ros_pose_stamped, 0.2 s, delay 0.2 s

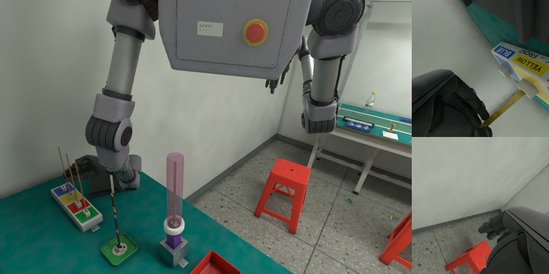R 479 -200 416, 0 0 -100, 100 0 0, 96, tips 15 -12 123, 26 105 124, 5 106 125, -16 106 122, -40 102 103. L 21 522 119, -80 60 1, -60 -80 10, 7, tips 15 -36 124, 21 -59 125, 5 -57 125, -12 -43 56, -28 -40 51. Base. Camera -568 -18 643, 89 8 -44, 13 -99 8
right_pose: {position: {x: 0.4788, y: -0.2002, z: 0.4155}, orientation: {x: -0.707, y: -0.708, z: -0.001, w: 0.001}}
right_gripper: {position: 0.0960}
right_thumb: {thumb_x: 0.0150, thumb_y: -0.0120, thumb_z: 0.1231}
right_index: {index_x: 0.0259, index_y: 0.1054, index_z: 0.1244}
right_middle: {middle_x: 0.0050, middle_y: 0.1063, middle_z: 0.1253}
right_ring: {ring_x: -0.0161, ring_y: 0.1062, ring_z: 0.1217}
right_little: {little_x: -0.0397, little_y: 0.1020, little_z: 0.1032}
left_pose: {position: {x: 0.0206, y: 0.5216, z: 0.1192}, orientation: {x: -0.656, y: 0.257, z: 0.684, w: 0.189}}
left_gripper: {position: 0.0073}
left_thumb: {thumb_x: 0.0154, thumb_y: -0.0356, thumb_z: 0.1236}
left_index: {index_x: 0.0215, index_y: -0.0588, index_z: 0.1251}
left_middle: {middle_x: 0.0050, middle_y: -0.0570, middle_z: 0.1250}
left_ring: {ring_x: -0.0118, ring_y: -0.0434, ring_z: 0.0562}
left_little: {little_x: -0.0278, little_y: -0.0403, little_z: 0.0506}
base: {forward: 0.0000, left: 0.0000, turn_left: 0.000}

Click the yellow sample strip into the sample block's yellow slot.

right_pose: {position: {x: 0.4788, y: -0.2001, z: 0.4155}, orientation: {x: -0.706, y: -0.708, z: -0.001, w: 0.001}}
left_pose: {position: {x: 0.0251, y: 0.5188, z: 0.1191}, orientation: {x: -0.657, y: 0.257, z: 0.684, w: 0.189}}
left_gripper: {position: 0.0132}
left_thumb: {thumb_x: 0.0154, thumb_y: -0.0326, thumb_z: 0.1236}
left_index: {index_x: 0.0215, index_y: -0.0616, index_z: 0.1251}
left_middle: {middle_x: 0.0050, middle_y: -0.0610, middle_z: 0.1250}
left_ring: {ring_x: -0.0118, ring_y: -0.0424, ring_z: 0.0582}
left_little: {little_x: -0.0278, little_y: -0.0393, little_z: 0.0526}
base: {forward: -0.0001, left: -0.0001, turn_left: 0.000}
